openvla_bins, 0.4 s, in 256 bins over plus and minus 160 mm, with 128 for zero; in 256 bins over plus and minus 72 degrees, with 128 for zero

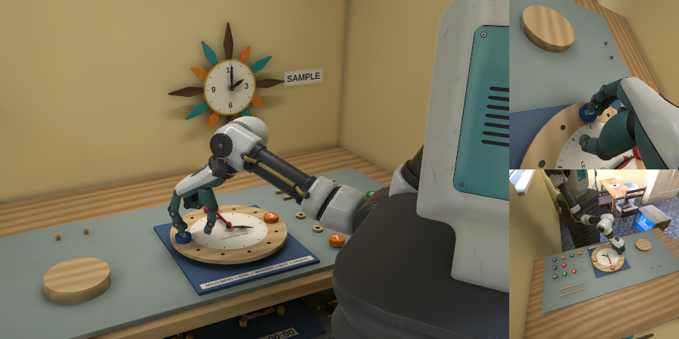R -121 116 1101, 0 93 37, -97 -9 24, 38, tips 15 21 124, 24 73 126, 6 74 126, -10 41 66, -21 39 60. Base. Camera 590, 0 -93 -37

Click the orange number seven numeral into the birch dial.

153 124 131 128 115 123 120 128 124 128 128 131 128 128 131 127 128 128 128 128 128 128 128 128 128
